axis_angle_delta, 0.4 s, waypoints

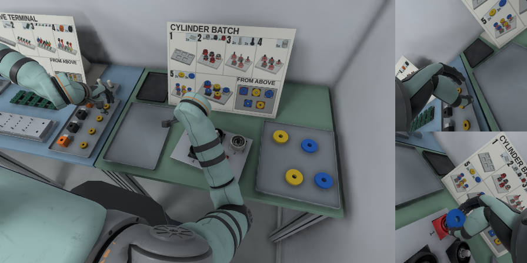R 457 -108 82, 0 0 -100, 95 30 0, 40, tips 13 13 104, 20 67 105, 4 66 105. L 403 181 131, 0 0 -100, -96 -27 0, 36, tips 13 -15 104, 20 -64 105, 6 -64 105. Base. Camera 74 -296 661, 50 24 -83, 32 -94 -8

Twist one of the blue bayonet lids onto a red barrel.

right position: -0.1 -0.1 -0.9; rotation: -0.16 0.18 0.97 0.4; gripper: 2.5; thumb: 0.3 3.3 -1.0; index: -0.2 -1.8 -0.3; middle: 0.0 -1.6 -0.5
left position: 0.0 0.0 0.0; gripper: 3.6; thumb: 0.0 0.0 0.0; index: 0.0 0.0 0.0; middle: 0.0 0.0 0.0
base: 0.0 0.0 0.0
